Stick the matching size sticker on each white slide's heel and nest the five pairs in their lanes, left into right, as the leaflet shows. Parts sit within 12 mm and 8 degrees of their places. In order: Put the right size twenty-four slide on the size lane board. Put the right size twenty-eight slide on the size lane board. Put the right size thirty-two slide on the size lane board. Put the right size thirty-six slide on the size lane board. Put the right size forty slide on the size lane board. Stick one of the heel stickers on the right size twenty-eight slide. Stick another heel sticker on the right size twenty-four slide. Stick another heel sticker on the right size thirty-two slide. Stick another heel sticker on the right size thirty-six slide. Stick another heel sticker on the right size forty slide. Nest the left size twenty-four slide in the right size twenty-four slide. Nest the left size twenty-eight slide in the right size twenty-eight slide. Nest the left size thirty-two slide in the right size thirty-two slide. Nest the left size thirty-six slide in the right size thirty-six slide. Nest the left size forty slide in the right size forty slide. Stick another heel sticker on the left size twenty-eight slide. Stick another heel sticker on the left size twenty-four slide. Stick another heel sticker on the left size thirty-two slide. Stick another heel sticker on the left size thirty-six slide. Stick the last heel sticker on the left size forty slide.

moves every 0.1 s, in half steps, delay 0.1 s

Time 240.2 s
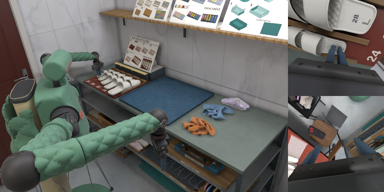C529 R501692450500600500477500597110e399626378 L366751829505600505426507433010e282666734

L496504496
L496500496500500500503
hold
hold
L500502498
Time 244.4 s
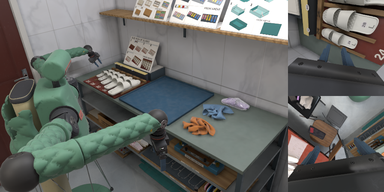C529 R501693450500600500478500597110e399626378 L375723837539585536438553443036e270670726

L599498586532500466500e554540541
L593502580530500468500e558540542
L576508565524500475500e554526537
L557526548515500483500e552520531
L542534535509500490500e545514525
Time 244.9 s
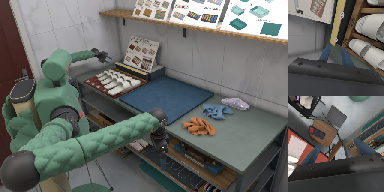C529 R501692450500600500477500597110e399626378 L397724857558563552454578458036e282678734

L529534524e539510520
L515520513502500498500
hold
hold
hold
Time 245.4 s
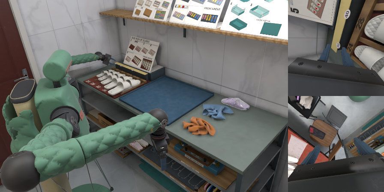C529 R501692450500600500477500597110e398626378 L404731863561558555457582461036e289680738

hold
hold
hold
hold
L506502504
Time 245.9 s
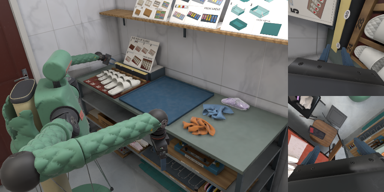C529 R501692450500600500478500597110e399626378 L404731863561558555457582461036e289680739

L511508511
L511508511
L508506506502498500500
L506502502
L502498500
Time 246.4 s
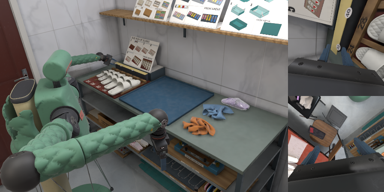C529 R501692450500600500477500597110e399626378 L406734866560557555457582461036e293680740

hold
hold
L498496498500500500464
hold
hold
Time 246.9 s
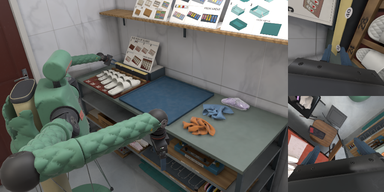C529 R501692450500600500478500597110e398626378 L407735866560558555457582461007e293680741

L498492498
hold
hold
hold
hold
L492466492
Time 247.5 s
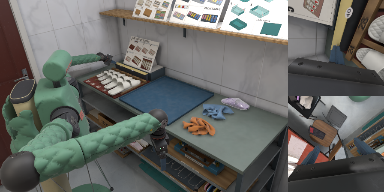C529 R501692450500600500478500597110e398626378 L407734866560557555457582461000e293680741

L483440479500500500510
L477440451498500502500e457490479
L475456422496500506500e444490469
L470474394492500508500e434480460
L469490374489502509500e427474452
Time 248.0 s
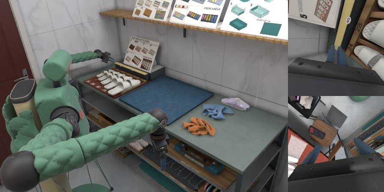C529 R501692450500600500478500597110e398626378 L402724856559560555456580460010e284678735

L470498368489502511500e433476452
L470498368491500511500e433476448
L468498366489500509500e439474448
L468498366489502509500e443478448
L468500366489502511500e447478449
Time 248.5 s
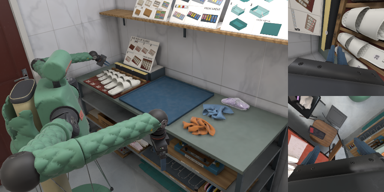C529 R501692450500600500478500597110e399626378 L394722821553569549449572453010e264671721

L470502368489500511500e451474449
L477520382489500509500e464480460
L490540407490502507500e479490477
L503564450494502506500e502500502
L513580489e519508521
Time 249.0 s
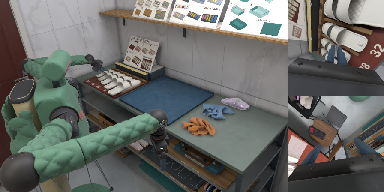C529 R501693449500600500478500597110e399626378 L388728788546578543442563448010e253666709

L515576509498500502500e526514530
L513560513e523514525
L508530504
L500508500
L496494498
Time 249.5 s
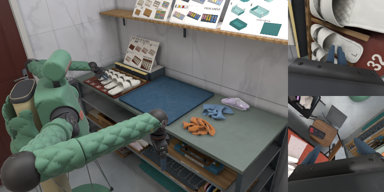C529 R501692450500600500477500597110e399626378 L392744790545579542442561447010e258668714

hold
hold
hold
L500498500
L500498500
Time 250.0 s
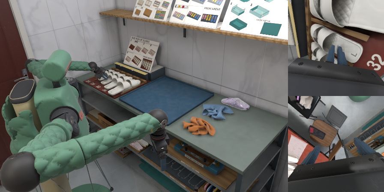C529 R501693450500600500478500597110e399626378 L392744790545579542441561447010e258668714

hold
L498498500
hold
hold
hold
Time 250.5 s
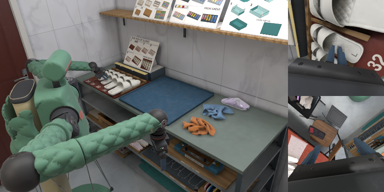C529 R501693450500600500478500597110e399626378 L392744790545579542442561447010e258668715

hold
L492502492492500508500
L487508485483500517500
L485510485478500525500
L485510485474500529500e536478530
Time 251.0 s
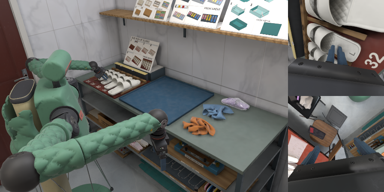C529 R501692450500600500478500597110e399626378 L390746789538586535437551442010e262664717

L485508487472500530500e542486535
L487506489472500530500e550488539
L489506491472500530500e550492539
L490504491474500529500e548498537
L492506492483500519500
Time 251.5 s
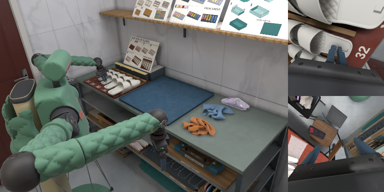C529 R501693450500600500477500597110e399626378 L387749786512599510427516433010e273661727

L494506494493500510500
L494508496498500504500
L494508496
L494506496
L496502496500500500503
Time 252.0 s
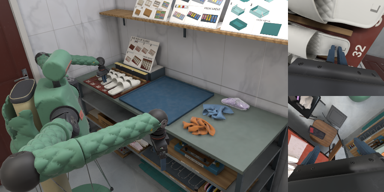C529 R501692450500600500478500597110e399625378 L386751785505600505426507433011e275661728

hold
hold
L500504500
L498508500
L496508498
L496508498500500500505
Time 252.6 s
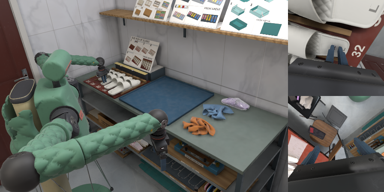C529 R501693449500600500478500597110e399626378 L385751784505600505426507433014e275660728

L496508498
hold
hold
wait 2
L498492500
L498478500500500500500
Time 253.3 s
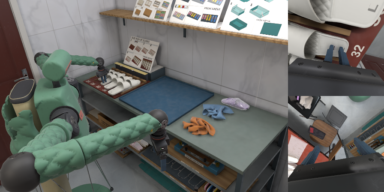C529 R501693450500600500478500597110e399626378 L385751784505600505426507433018e274660727

L494476494506500494500
L489482487513500487532
L485488485515500483500e452500463
L485494485515500483536e458504465
L492496492509500489500e477504481
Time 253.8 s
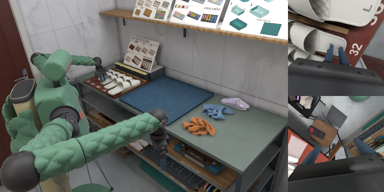C529 R501692450500600500478500597110e399626378 L383747782515598514428520434032e265659720

Le494504496
hold
L498502500
L496512498
L496522498
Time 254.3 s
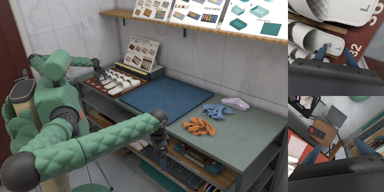C529 R502693450500600500478500597110e399626378 L382748782518597516428524434054e264660719

L498528498
L498528498
L498516498
L498512500
hold
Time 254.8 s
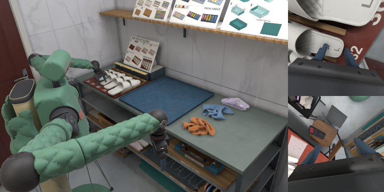C529 R501693449500600500477500597110e399626378 L382753781519597517429526435055e265660720

hold
L498494500e502504502
L498476502e496502498
L496450508e496498496
L489436519498500504484e496492496
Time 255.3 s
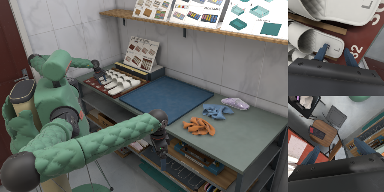C529 R502693450500600500478500597110e399626378 L382750782518597517429525435054e264660719

L473452556494500508500e513496511
L456480598489500513500e532502528
L449496619487500515500e546504539
L446500627487500515500e550510541
L447498623487500513500e556512543
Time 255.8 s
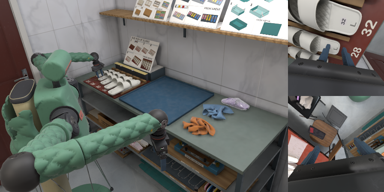C529 R501693450500600500478500597110e399626378 L372742804509599508427512433038e269660723

L453498607489500513500e559512544
L467506582493500510500e552514537
L485518553498500506500
L498528528500500504500
L505530514
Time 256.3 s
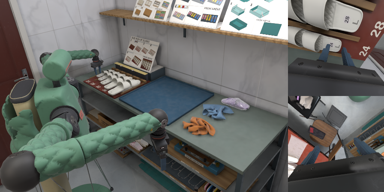C529 R501692450500600500478500597110e399626378 L364747828500600499426500433038e284664735

L504518506
L500504502
hold
hold
hold
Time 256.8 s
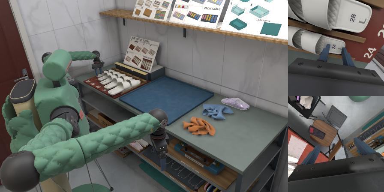C529 R501692450500600500478500597110e399626378 L365750829500600500426500433038e285665736

hold
hold
hold
L498496496
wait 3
L489496485500500502500
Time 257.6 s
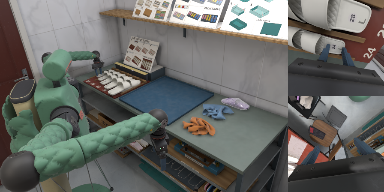C529 R501692450500600500478500597110e399626378 L365750829500600500426500433038e285664736

L479498475
L481504481498500502500
L492508492
L502506498500494500500
L502502498500488500500
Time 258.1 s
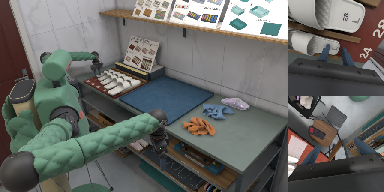C529 R501692450500600500478500597110e399626378 L362751825499600499427498431038e283663734

L500498496500486500500
L500496496500488500500e500506500
hold
L500496498500498500500
hold
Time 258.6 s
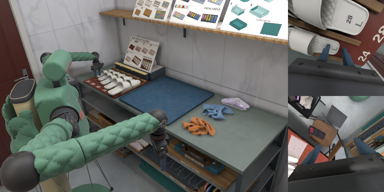C529 R501692450500600500478500597110e399626378 L362752825499600498433498426038e283664734

hold
hold
L498488498
L500482500502502500500
L508484508502512498500
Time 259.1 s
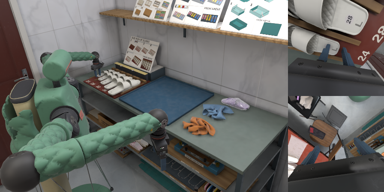C529 R501692450500600500478500597110e399626378 L362750825498600499433498426038e283663734

L515492517502520496500
L513496515502514498500
hold
hold
hold
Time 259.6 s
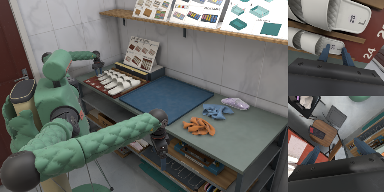C529 R501692450500600500477500597110e399626378 L365750828500600500426500433038e285664735

hold
hold
hold
L498462498502500496500
L500424496507500490500e471496482
L508394494513500487500e463492476
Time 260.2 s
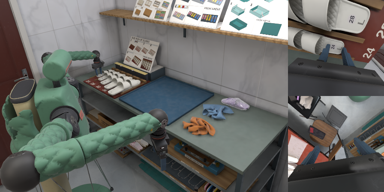C529 R502692450500600500477500597110e399625378 L365744828502600501426502433038e282663733

L525382489517500481497e463496476
L565410478522500475500
L606448468526500471500
L628482464526500471500e504514504
L635492462526502469500e511522511
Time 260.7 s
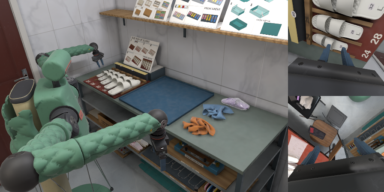C529 R501693450500600500478500597110e399626378 L382723823522595521430530436035e276664729

L637498460526502469500e515522513
L633498460526500469500e523518517
L635498456526500469500e531516522
L633496458526500469500e540514526
L635498460526500469500e548522531
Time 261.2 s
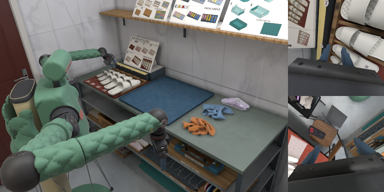C529 R501692450500600500477500597110e399625378 L415723814544581540441559446035e281668733

L633502462526502471500e560526536
L610514475521502477500e560526534
L585528489515500483500
L558534505
L533536512502500496500
